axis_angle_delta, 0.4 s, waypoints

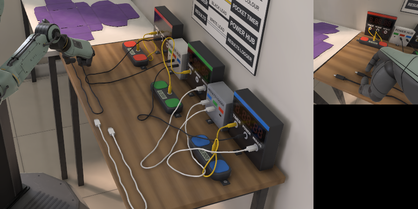R 75 385 806, -32 30 -90, 68 73 0, 8, tips 22 37 129, 23 76 131, 8 52 89, -13 48 79. Base. Camera 1005 -902 1702, -34 75 -57, 90 43 4

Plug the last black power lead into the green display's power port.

position: -0.1 1.7 -3.1; rotation: -0.09 0.99 0.11 0.8; gripper: 0.8; thumb: 0.0 0.1 0.0; index: 0.0 0.0 0.0; middle: 0.0 0.0 0.1; ring: 0.0 0.0 0.0
base: 0.0 0.0 0.0
